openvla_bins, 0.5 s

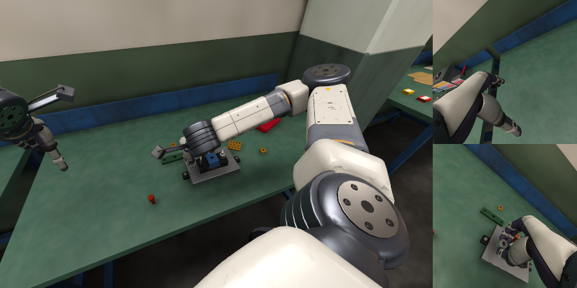R -90 61 611, -2 71 71, -38 -66 65, 15, tips 16 33 123, 23 63 125, 6 62 125, -11 43 56, -22 42 51. L -412 26 460, 0 73 68, 72 47 -51, 96, tips 15 12 123, 21 -106 124, 4 -106 125, -13 -107 122, -28 -104 102. Base. Head -46 43. Camera 586, 0 -73 -68

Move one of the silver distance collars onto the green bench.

100 207 133 128 128 128 0 128 128 128 128 128 128 128 128 128 128 128 128 128 128 128 128 128 128 128 128 128 255 128 128 128 128 128 128 128 128 128 128 128 128 128 128 128 128 128 128 128 128
